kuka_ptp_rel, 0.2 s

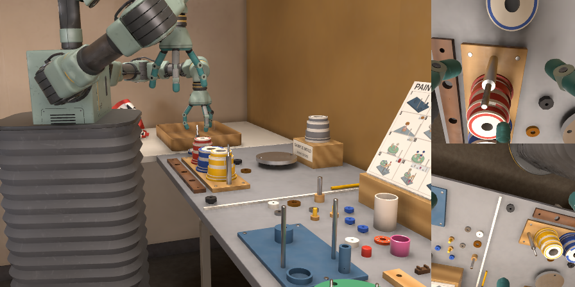R joints 117 41 -78 122 -103 129 130, 342 -170 370, 0 0 -100, 0 100 0, 142, tips 0 -82 147, 71 41 147, -71 41 147. L joints 76 78 -74 109 -129 113 44, 402 449 144, 0 -1 -100, 65 76 -1, 98, tips 0 57 147, 49 -28 147, -49 -28 147. Torso joints 383. Base. Camera 400 -1418 473, 3 98 -21, 100 -4 -2

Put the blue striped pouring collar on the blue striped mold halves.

R: PTP_REL {A1 -0.01, A2 0.01, A3 -0.04, A4 -0.04, A5 -0.02, A6 -0.01, A7 -0.06}
L: PTP_REL {A1 -4.32, A2 2.14, A3 -0.20, A4 -4.88, A5 2.47, A6 -6.63, A7 2.53}
